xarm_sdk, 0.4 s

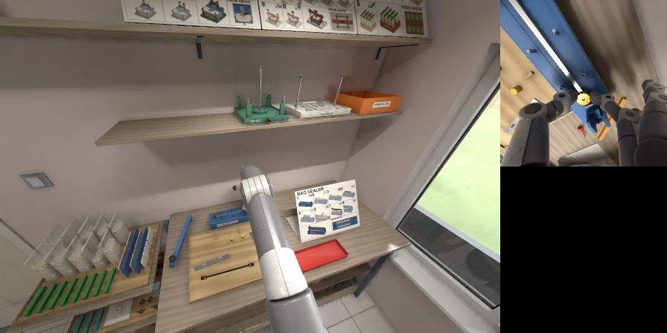R 777 -85 86, 0 1 -100, 81 -59 0, 19, tips 0 -22 175, 30 108 170, 0 20 177, -30 104 171. Base. Camera 27 131 886, 81 -25 -53, -29 -96 0
arm.set_servo_cartesian([777.1, -85.1, 86.4, -179.9, -0.4, 54.1])
arm.set_gripper_position(104)
arm.move_thumb(0.0, -22.4, 174.7)
arm.move_index(30.3, 107.7, 169.9)
arm.move_middle(0.0, 19.5, 176.9)
arm.move_ring(-30.3, 103.9, 171.4)
base.move(0.0, 0.0, 0.0)

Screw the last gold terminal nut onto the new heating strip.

arm.set_servo_cartesian([775.4, -86.8, 86.5, -180.0, -0.4, 54.4])
arm.set_gripper_position(116)
arm.move_thumb(0.0, -23.7, 174.7)
arm.move_index(30.3, 110.3, 168.4)
arm.move_middle(0.0, 20.2, 176.8)
arm.move_ring(-30.3, 108.2, 169.0)
base.move(-0.1, 0.0, 0.0)
